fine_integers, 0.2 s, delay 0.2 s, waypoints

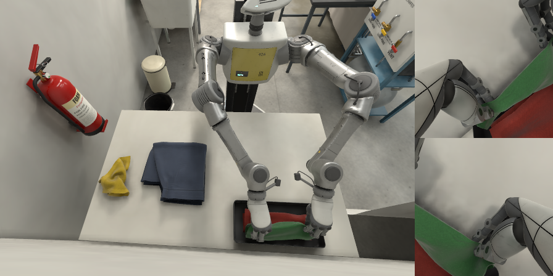R 935 -4 105, 42 0 -91, 90 10 41, 4, tips 16 35 135, 29 52 135, 5 57 137, -11 52 132. L 908 177 104, 34 0 -94, -93 15 -33, 7, tips 16 -35 135, 26 -58 136, 7 -59 137, -12 -52 132. Base. Camera 984 -165 919, -48 -6 -87, -5 100 -4
93522,-449,10463,18778,20680,4070,360,1586,3476,13515,2872,5173,13493,535,5738,13719,-1114,5191,13170,90840,17685,10435,-18712,21676,-3275,718,1596,-3519,13481,2631,-5765,13621,655,-5949,13652,-1183,-5248,13215,0,0,0

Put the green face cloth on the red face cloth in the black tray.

91838,-495,8771,18756,20652,4132,98,1875,6193,12486,2163,3922,12970,571,4660,13157,-1110,5190,13104,89942,17567,8776,-18703,21680,-3287,5,1928,-6176,12478,2171,-4293,12944,590,-4950,13147,-1173,-5193,13167,-33,-24,-4
